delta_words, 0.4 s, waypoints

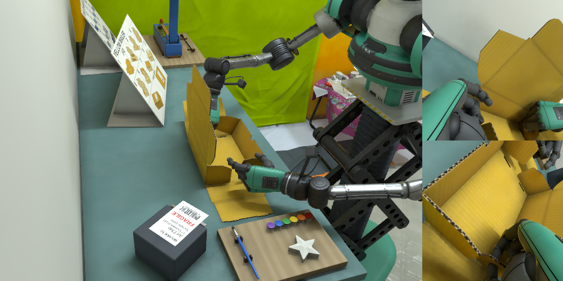R -5 661 1017, -39 91 15, 19 24 -95, 0, tips 18 37 105, 19 52 107, 6 46 62, -10 43 56, -22 41 51. L 117 610 819, -37 17 92, 93 6 36, 47, tips 16 -4 124, 15 -89 124, 6 -44 74, -10 -41 66, -21 -39 59. Base. Camera 689, 2 56 83, 100 -4 0

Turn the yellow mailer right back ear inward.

R down 6 away 1 tipaway 0t504523481i504484490m500499501r500500500l500500500 L left 26 down 9 tipaway 0t499500499i500500500m500500500r500500500l499500500 B500500500
